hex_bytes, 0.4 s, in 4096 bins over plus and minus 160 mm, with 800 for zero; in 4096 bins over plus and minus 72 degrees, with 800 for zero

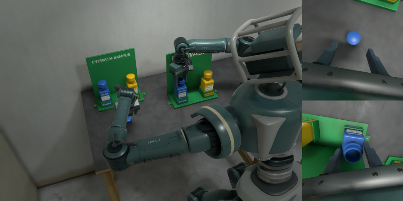R 98 862 1106, 0 100 -1, -78 -1 -63, 52. L -169 913 942, -12 91 40, 96 0 30, 69. Base. Camera 997, -4 66 75, 100 6 0

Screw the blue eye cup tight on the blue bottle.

8008037FC8088093F9ACC8008008008008008005FD800800800
